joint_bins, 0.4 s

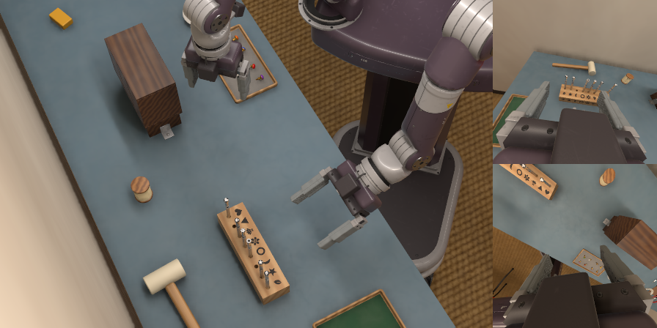R joints 33 -8 34 112 0 41 -33, 298 -347 274, 0 0 -100, 0 -100 0, 94. L joints -28 21 53 90 -21 -48 6, 489 -104 200, 63 -63 -46, -71 -71 0, 94. Torso joints 772. Camera 1078 35 1546, -44 -19 -88, -31 95 -5

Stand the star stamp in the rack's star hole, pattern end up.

done
